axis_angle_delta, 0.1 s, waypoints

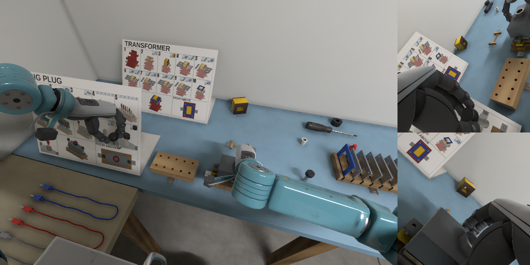R 439 -23 85, 19 -1 -98, 98 0 19, 56, tips 15 9 125, 21 79 125, 4 80 125. L 378 335 198, 0 0 -100, -87 50 0, 18, tips 15 -29 124, 24 -62 125, 6 -61 125. Base. Head 15 48. Camera 121 20 577, 65 17 -74, 26 -97 0

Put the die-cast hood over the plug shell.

right position: 0.0 0.0 -0.3; gripper: 4.2; thumb: 0.1 2.1 -0.2; index: 0.0 -1.4 -0.2; middle: 0.0 -0.6 -0.1
left position: 0.0 -0.1 0.0; gripper: 0.4; thumb: 0.1 -1.1 -0.3; index: -0.1 0.6 -0.2; middle: 0.0 0.5 -0.2
base: 0.0 -0.1 0.0
